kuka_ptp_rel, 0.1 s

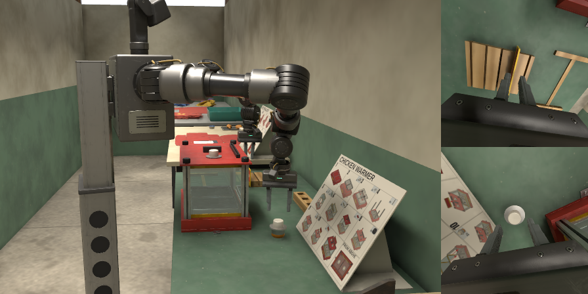R joints 93 39 -123 111 -60 -9 97, 454 -293 102, 0 0 -100, -88 47 0, 53. L joints 96 28 -123 81 -62 11 -139, 582 288 140, -2 1 -100, -97 22 2, 18. Torso joints 765. Base. Camera -134 -1461 566, 31 93 -20, 95 -31 0

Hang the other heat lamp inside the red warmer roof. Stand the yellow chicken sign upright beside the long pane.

R: PTP_REL {A1 -0.01, A2 0.01, A3 -0.01, A4 -0.05, A5 0.02, A6 0.03, A7 -0.06}
L: PTP_REL {A1 -0.13, A2 -0.06, A3 -0.03, A4 -0.15, A5 0.08, A6 -0.03, A7 -0.06}
